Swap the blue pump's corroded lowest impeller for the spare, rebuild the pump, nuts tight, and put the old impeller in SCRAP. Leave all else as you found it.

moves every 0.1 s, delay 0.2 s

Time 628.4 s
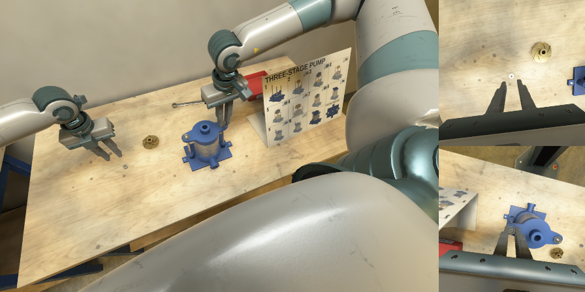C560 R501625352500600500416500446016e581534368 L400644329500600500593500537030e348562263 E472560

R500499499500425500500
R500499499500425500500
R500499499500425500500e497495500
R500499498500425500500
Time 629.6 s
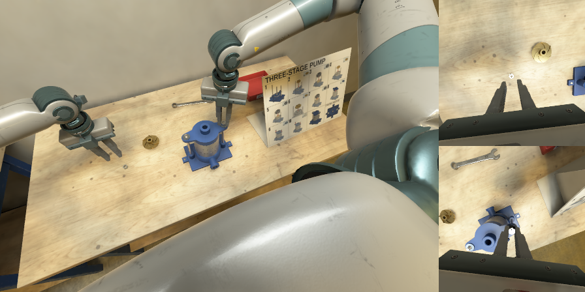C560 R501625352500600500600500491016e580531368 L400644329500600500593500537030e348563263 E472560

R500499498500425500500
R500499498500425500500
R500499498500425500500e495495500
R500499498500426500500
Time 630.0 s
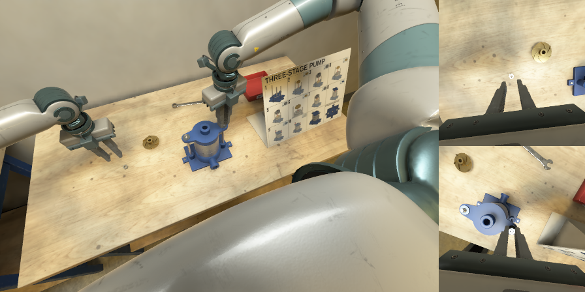C560 R501625352500600500573500568016e579529368 L401644329500600500593500537030e348563263 E472560

R500499498501444500500
R500499498501466500500
hold
hold
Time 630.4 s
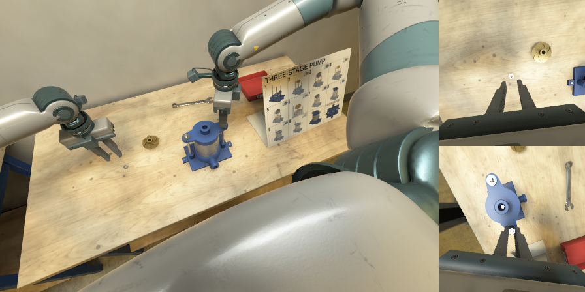C560 R501625352500600500509500600016e579528368 L401644329500600500593500537030e348562263 E472560

hold
R501499498500500500500
hold
hold
R500499498500524500510
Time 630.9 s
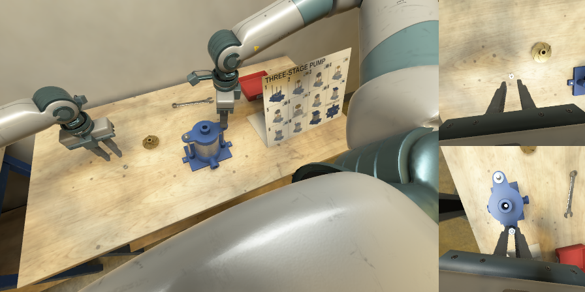C560 R501625351500600500500500600016e578527368 L401644329500600500593500537030e348562263 E472560

R500499498500547500507e499502501
R500499499500565500500
R500499500500572500500e500502501
R500500500500574500500
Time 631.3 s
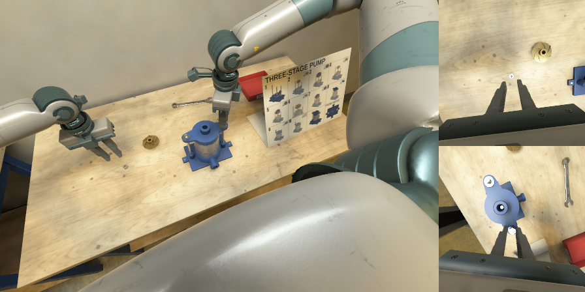C560 R501625351500600500529500596023e579528368 L401644329500600500593500537030e348562263 E472560

R500499500500575500500e501503501
R501499499500575500500
R501499499500575500500e500503500
R501499498500575500500
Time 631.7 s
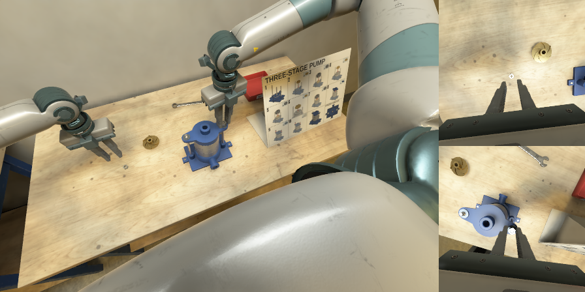C560 R501625352500600500589500545023e579529368 L401644329500600500593500537030e348563263 E472560

R500499499500575500500
R500499499500575501500e501504500
R500499499500575501500
R500500499500575500500
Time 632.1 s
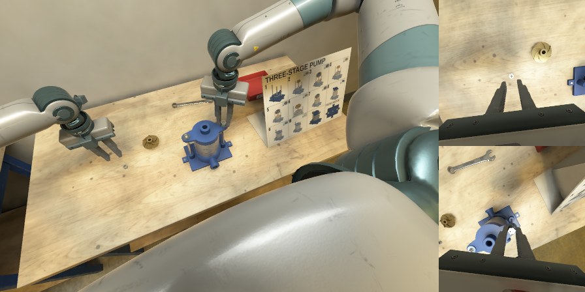C560 R501625352500600500593500464023e579530368 L401644329500600500593500537030e348562263 E472560

R500500498500575500500e499504501
R500499499500575500500
R500499499501575500500
R500499499500575500500e500504500
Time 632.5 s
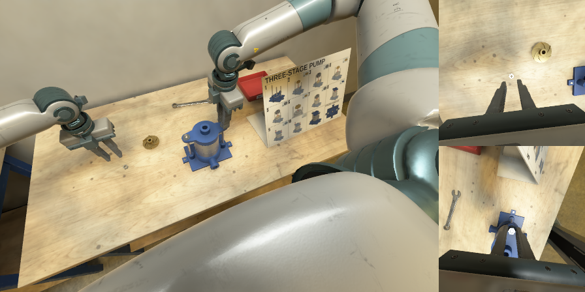C560 R501626352500600500537500407023e580532368 L400644329500600500593500537030e348563263 E472560

R501499498500575500500
R501499499500575500500
R500499499500575500500e501503501
R500499499500575500500
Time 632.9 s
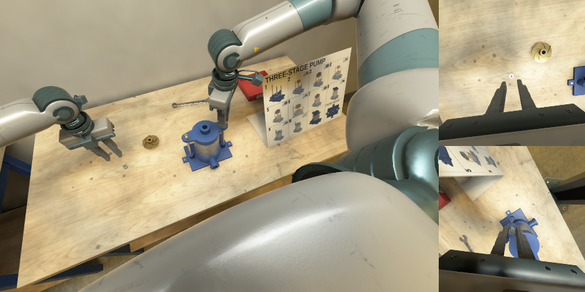C560 R501625352500600500456500410023e580532368 L401643329500600500593500537030e348562263 E472560

R500499499501575500500
R500500498501575500500e499504501
R500500498500575500500
R500499499500574500500
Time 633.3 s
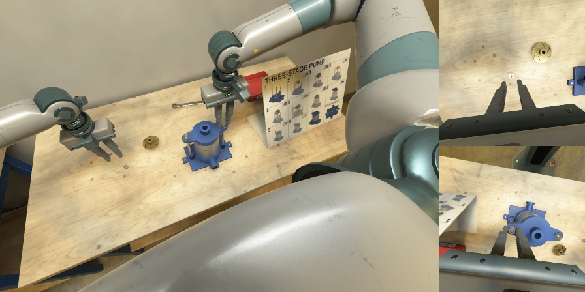C560 R501626352500600500404500472023e581535368 L400644329500600500593500537030e348563263 E472560

R500499499500557500500e501502501
R501499499500534500500
hold
hold
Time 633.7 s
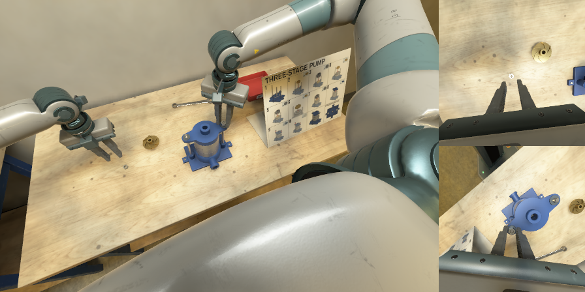C560 R501626352500600500410500544023e581536368 L400644329500600500593500537030e348563263 E472560

R500499499
hold
R500499499500492500477
R500499499500470500500
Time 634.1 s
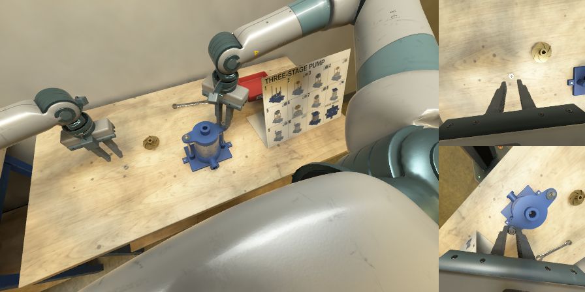C560 R501626352500600500414500551023e581536368 L400645329500600500593500537030e348563263 E472560

R500499499500449500500e496497500
R500499499500434500500
R500499499501428500500
R500499499500426500500e498495501
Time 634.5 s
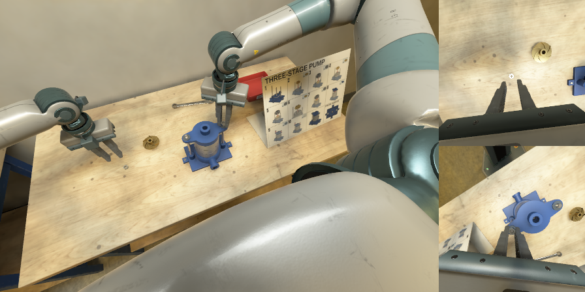C560 R501626352500600500402500519016e581536368 L400644329500600500593500537030e348563263 E472560

R500499499500425500500
R500499499500425500500
R500499499500425500500e496496500
R500499499500425500500
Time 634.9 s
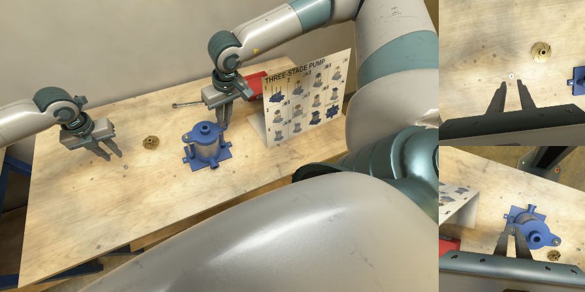C560 R501626352500600500419500441016e580535368 L400644329500600500593500537030e348563263 E472560

R500499499500425500500e497495500
R500499499500425500500
R500499499500425500500e498495501
R500499499500425500500
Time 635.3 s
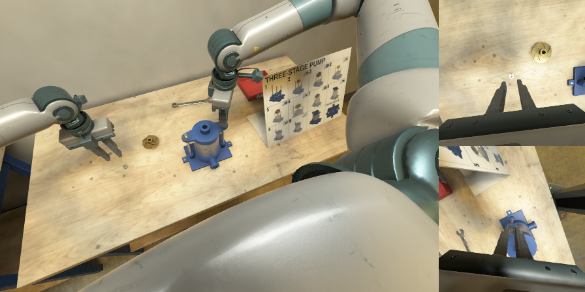C560 R501625352500600500489500401016e580532368 L400644329500600500593500537030e348562263 E472560

R500499499500425500500
R500499498500425500500e497495500
R500499498500425500500
R500499498500424500500
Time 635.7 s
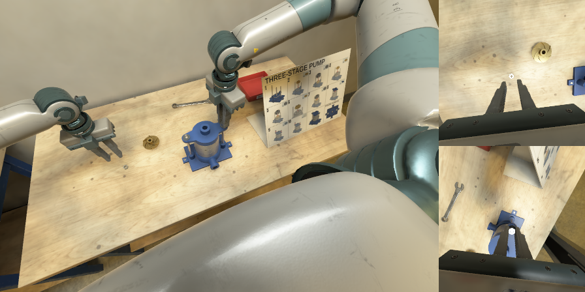C560 R501626352500600500566500425016e580532368 L400644329500600500593500537030e348563263 E472560

R500499498500424500500e496496500
R500499498500425500500
R500499498500425500500
R500499498500425500500e496496500
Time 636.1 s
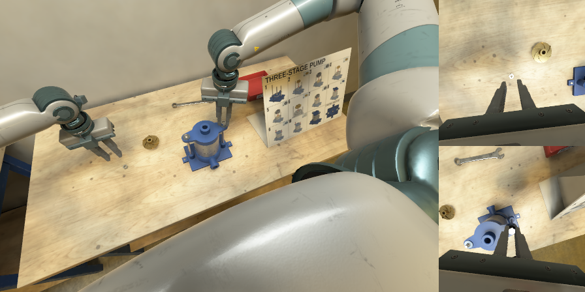C560 R501625352500600500600500498016e579530368 L401644329500600500593500537030e348562263 E472560

R500499498500425500500
R500499498500425500500
R500499498500425500500e495496500
R500499498500430500500
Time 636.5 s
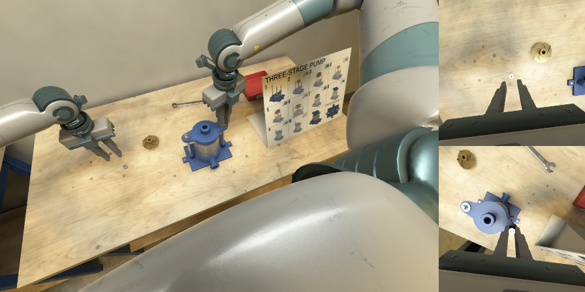C560 R501625352500600500569500572016e579528368 L401644329500600500593500537030e348562263 E472560

R500499499500450500500
hold
hold
hold
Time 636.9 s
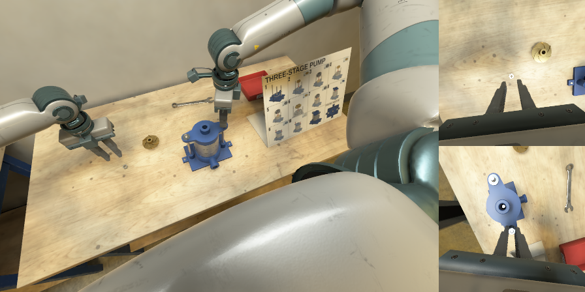C560 R501624352500600500506500600016e579527368 L400643329500600500593500537030e348562263 E472560

hold
R500499499500503500510
R500499499500523500507
R501499499500545500500e497502500
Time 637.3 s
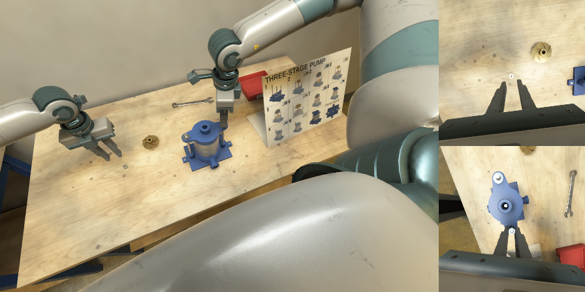C560 R501624352500600500501500600016e579527368 L400643329500600500593500537030e348562263 E472560

R501499498500563500500
R501499498500571500500
R500499498500574500500e498504501
R500499499500575500500
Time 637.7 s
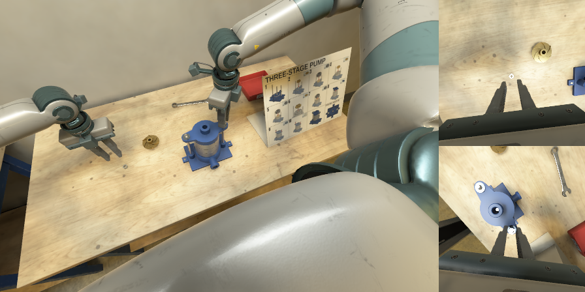C560 R501624352500600500547500588023e579527368 L401643329500600500593500537030e348562263 E472560

R500499499500575500500
R500500499500575500500e499504501
R500500499500575500500
R500499499500575500500
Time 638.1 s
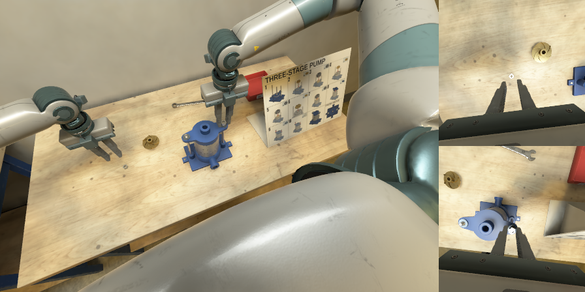C560 R501625352500600500597500525023e579529368 L400644329500600500593500537030e348562263 E472560

R500499499500575500500e501503501
R500499499500575500500
R500499499500575500500
R500499499501575500500e501504501
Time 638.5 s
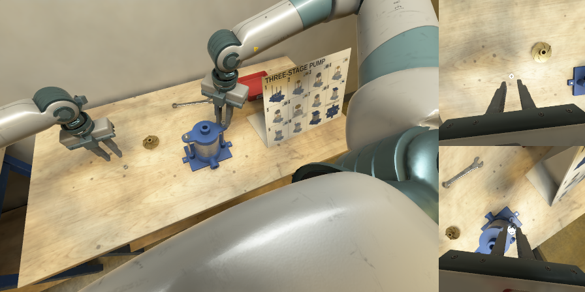C560 R501625352500600500584500446023e580531368 L400644329500600500593500537030e348563263 E472560

R500499499501575500500
R501499499501575500500e499501500
R501499498500575500500
R501499498500575501500
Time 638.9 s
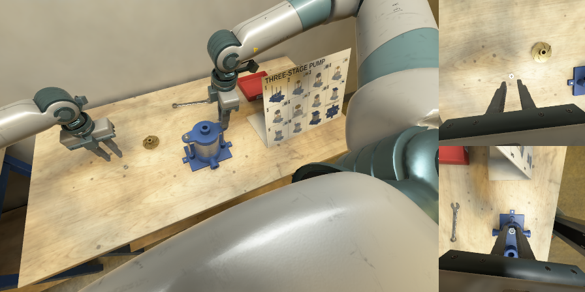C560 R501625352500600500516500401023e580532368 L401644329500600500593500537030e348563263 E472560

R500499499500575501500e501504500
R500500499500575500500
R500500499500575500500
R500499499500575500500e499503501
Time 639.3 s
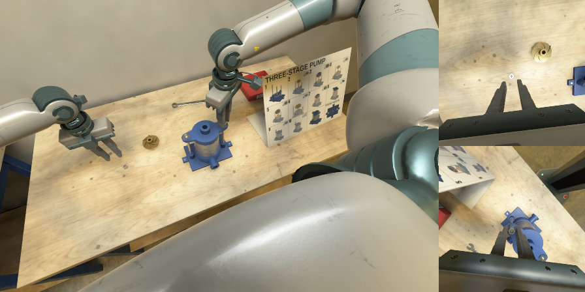C560 R501625352500600500438500421023e581533368 L400644329500600500593500537030e348562263 E472560

R500499499501575500500
R500499499500575500500
R501500498500574500500e498506500
R501499499500557500500
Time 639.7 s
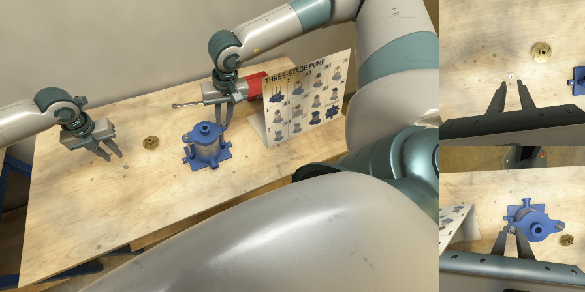C560 R501626352500600500400500492023e581535368 L401645329500600500593500537030e348563263 E472560

hold
hold
R500499499500505500500
hold
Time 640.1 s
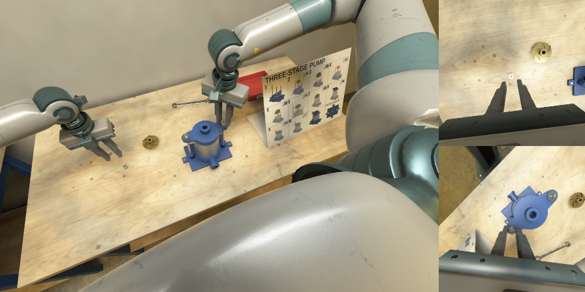C560 R501625352500600500413500549023e581535368 L400644329500600500593500537030e348563263 E472560

hold
hold
R500499498500476500477
R500499498501453500500e497495501
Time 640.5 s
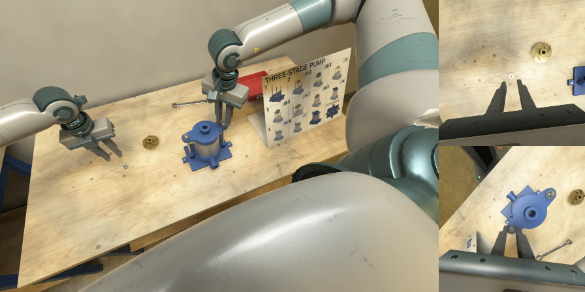C560 R501625352500600500414500551023e581535368 L400644329500600500593500537030e348563263 E472560

R500499498501435500500
R500499498500428500500
R500499498500426500500e497496500
R500499498500425500500
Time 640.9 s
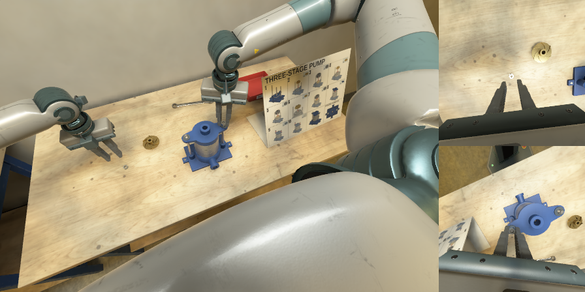C560 R501625352500600501400500505017e581535368 L400644329500600500593500537030e348563263 E472560

R500499498500425500500
R500499498500425500500e496496500
R500499498500425500500
R500499498500425499500
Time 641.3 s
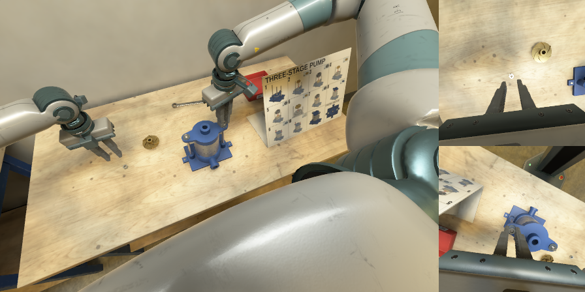C560 R501625352500600500428500430016e581533368 L401644329500600500593500537030e348562263 E472560

R500499498500425499500e495496501
R500499498500425500500
R500499499500425500500e496495500
R500499499500425500500
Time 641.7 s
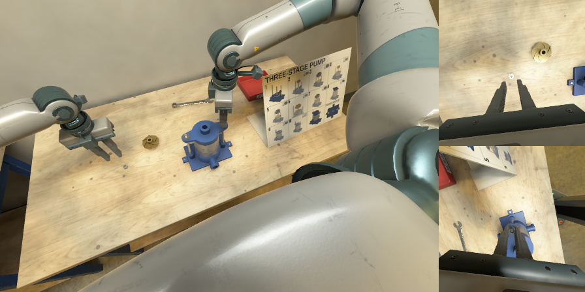C560 R501624352500600500503500400016e580532368 L400643329500600500593500537030e348562263 E472560

R500499499500425500500
R500499499500425500500e498496501
R500499499500425500500
R500499499500424500500
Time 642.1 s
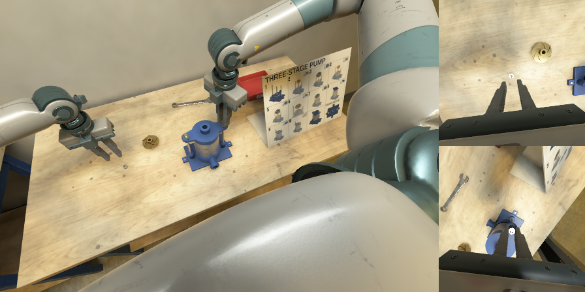C560 R501624352500600500576500435016e580531368 L400643329500600500593500537030e348562263 E472560

R500499499500425500500e496496500
R500499499500425500500
R500499499501425500500
R500499499501428500500e496496500
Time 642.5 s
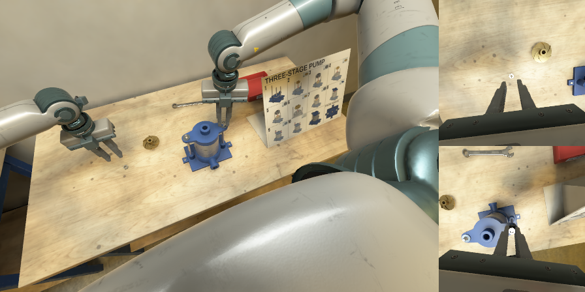C560 R501625352500600500599500512016e579530368 L400644329500600500593500537030e348563263 E472560

R500498499500448500500
R500497499500470500500
hold
hold
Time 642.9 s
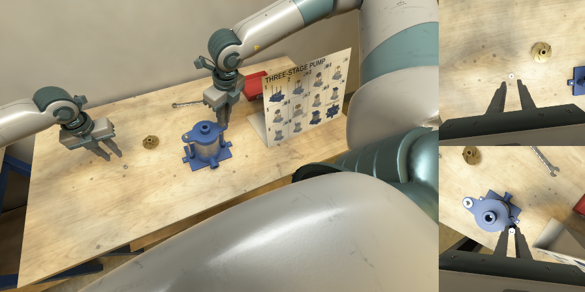C560 R501624352500600500567500574016e579528368 L400644329500600500593500537030e348562263 E472560

hold
hold
hold
R502486499 L512493501500500500520
R506476500500501500500 L525487504
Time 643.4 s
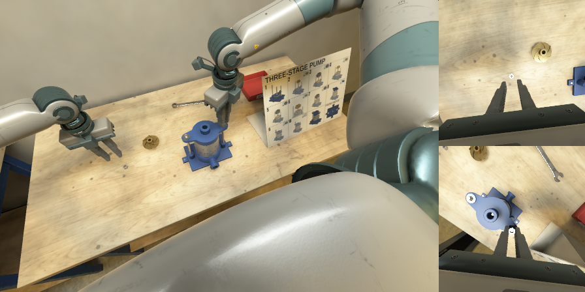C560 R501624352500600500562500578016e579528368 L400644329500600500593500537030e348562263 E472560

R521474503500504500500 L544477508
R539484507500507500500 L558470511
R555502511500510500500e558509477 L568464513e531486549
R565518514500512500500e564518472 L573462514e537484553
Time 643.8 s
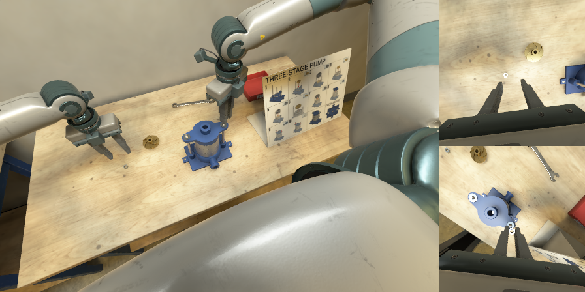C560 R504618352500600500564500577016e583525366 L409640331501600500593500537050e351562267 E472560

R570530512500513499500 L574461514e541481553
R572535509500513499500 L574461514
R572537504501514499500 L573461513
R572537498501514499500 L574461513
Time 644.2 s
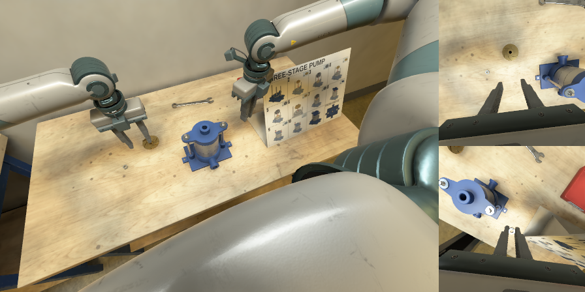C560 R523624356499600500573501568016e602530357 L431628335500600500593500537050e361557283 E472560

R572537491501514499500 L574461513
R572537486501514499500 L574461513
R571537480500514500500 L573463513
R569537476500513500500 L571469513
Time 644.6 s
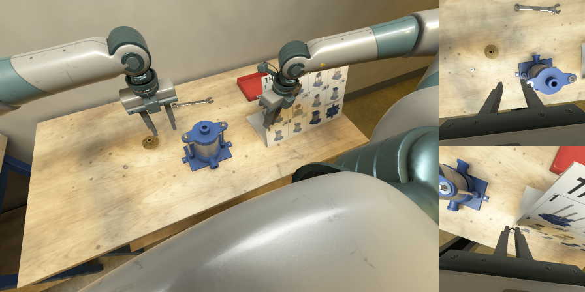C560 R547636356500600500583500556016e623540341 L455616340500600500593500537050e377551299 E472560

R565536473500513500500 L563490511
R560536474500512499500e532507444 L552514509e547506522
R546537479501509499500e518500467 L534530505
R531538486501506499500 L517534503
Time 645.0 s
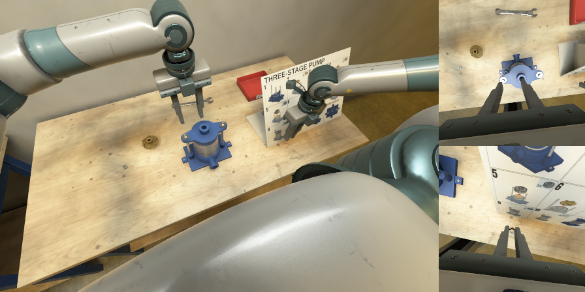C560 R568648349499600500590501543016e639548320 L477608344500600499593500537050e396545311 E472560

R516538492 L506524501
R507535496 L501514499
R502528498
R501520498
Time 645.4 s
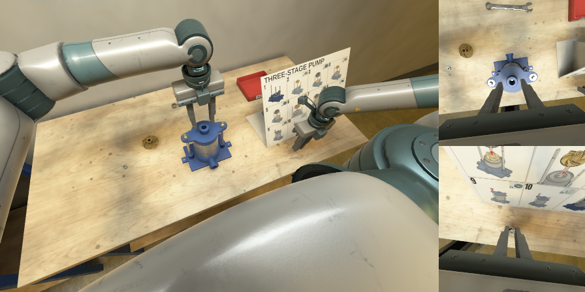C560 R578661345500600500593500537016e643548312 L483618346500600500593500537050e404550313 E472560

R500511498 L500499498
hold
hold
hold
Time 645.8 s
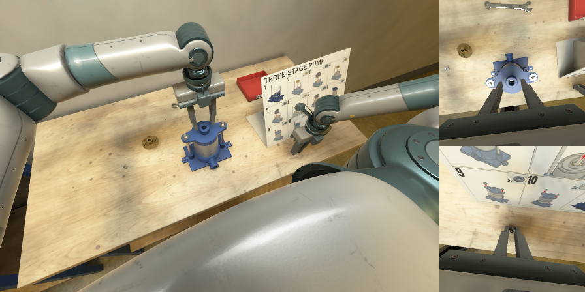C560 R579668344500600501593500537016e641549317 L484618345500600500593500537050e404551313 E472560

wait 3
L499499498
hold
hold
R499499499500500500514 L499509499
R499497499500501500500 L500518499
R499489499500503500500 L500523499
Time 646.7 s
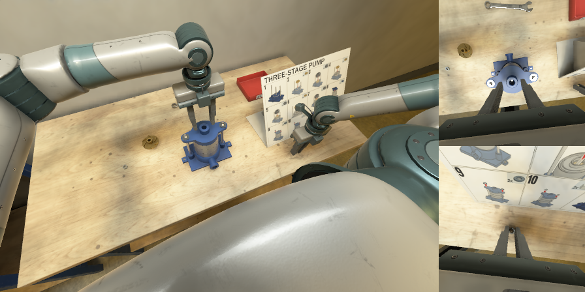C560 R579668344500600500593500537016e641549317 L483618345500600500593500537050e404551313 E472560

R499479499500507500500 L500520498
R499473498500523500500 L500513498
R500472498500540500500
R500472498500554500500
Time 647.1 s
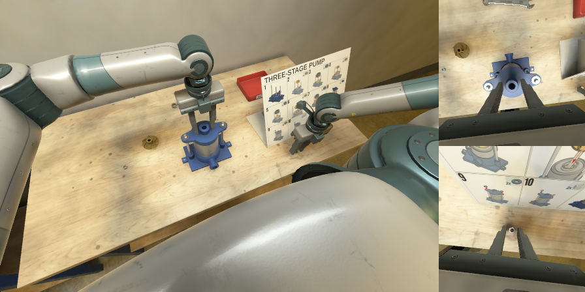C560 R579664344500600500595500532030e642549315 L484625345500600500593500537050e404555313 E472560

R500473499500560500500
R499472499500563500500
R499472499500564500500
R499473499500563500500
